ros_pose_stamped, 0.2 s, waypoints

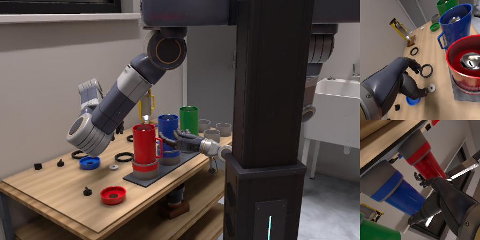R 421 138 158, 92 30 24, -31 95 0, 96, tips 15 -11 123, 23 106 124, 6 108 126, -10 41 60, -22 41 54. L 439 371 167, 0 -7 -100, -93 36 -3, 52, tips 15 -14 124, 24 -81 125, 7 -81 125, -10 -40 66, -21 -39 60. Base. Camera -784 312 615, 94 -15 -31, -16 -99 -1
right_pose: {position: {x: 0.4210, y: 0.1382, z: 0.1575}, orientation: {x: -0.097, y: 0.611, z: 0.126, w: 0.776}}
right_gripper: {position: 0.0960}
right_thumb: {thumb_x: 0.0151, thumb_y: -0.0109, thumb_z: 0.1233}
right_index: {index_x: 0.0235, index_y: 0.1057, index_z: 0.1243}
right_middle: {middle_x: 0.0062, middle_y: 0.1080, middle_z: 0.1257}
right_ring: {ring_x: -0.0099, ring_y: 0.0411, ring_z: 0.0601}
right_little: {little_x: -0.0219, little_y: 0.0407, little_z: 0.0545}
left_pose: {position: {x: 0.4391, y: 0.3708, z: 0.1668}, orientation: {x: 0.567, y: -0.823, z: 0.029, w: 0.018}}
left_gripper: {position: 0.0521}
left_thumb: {thumb_x: 0.0150, thumb_y: -0.0140, thumb_z: 0.1241}
left_index: {index_x: 0.0236, index_y: -0.0810, index_z: 0.1252}
left_middle: {middle_x: 0.0065, middle_y: -0.0812, middle_z: 0.1251}
left_ring: {ring_x: -0.0100, ring_y: -0.0402, ring_z: 0.0662}
left_little: {little_x: -0.0214, little_y: -0.0391, little_z: 0.0599}
base: {forward: 0.0000, left: 0.0000, turn_left: 0.000}

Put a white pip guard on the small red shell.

right_pose: {position: {x: 0.3910, y: 0.1265, z: 0.1625}, orientation: {x: -0.091, y: 0.618, z: 0.125, w: 0.771}}
right_thumb: {thumb_x: 0.0150, thumb_y: -0.0120, thumb_z: 0.1233}
right_index: {index_x: 0.0235, index_y: 0.1059, index_z: 0.1244}
right_middle: {middle_x: 0.0061, middle_y: 0.1074, middle_z: 0.1253}
right_ring: {ring_x: -0.0099, ring_y: 0.0400, ring_z: 0.0650}
right_little: {little_x: -0.0213, little_y: 0.0399, little_z: 0.0575}
left_pose: {position: {x: 0.4469, y: 0.3806, z: 0.1204}, orientation: {x: 0.563, y: -0.826, z: 0.023, w: 0.014}}
left_gripper: {position: 0.0543}
left_thumb: {thumb_x: 0.0151, thumb_y: -0.0125, thumb_z: 0.1241}
left_index: {index_x: 0.0235, index_y: -0.0817, index_z: 0.1252}
left_middle: {middle_x: 0.0065, middle_y: -0.0818, middle_z: 0.1251}
left_ring: {ring_x: -0.0100, ring_y: -0.0399, ring_z: 0.0660}
left_little: {little_x: -0.0211, little_y: -0.0394, little_z: 0.0598}
base: {forward: -0.0001, left: 0.0000, turn_left: 0.000}
